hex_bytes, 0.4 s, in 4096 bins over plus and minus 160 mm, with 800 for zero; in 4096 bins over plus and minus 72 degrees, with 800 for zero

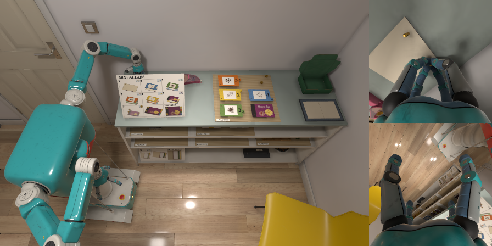R -381 1061 309, 0 100 0, 8 0 100, 126, tips 0 -73 123, 72 0 123, 0 72 123, -72 0 123. L -345 1303 1183, -1 100 0, -99 -1 15, 0, tips 0 7 123, 6 0 123, 0 -5 123, -6 0 123. Base. Camera 1327, -1 86 51, 100 1 0

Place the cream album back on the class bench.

80080080080080080000080080080080080080080080080080080080080080269F800800800FF8800800800800800800800800800800800800800800800
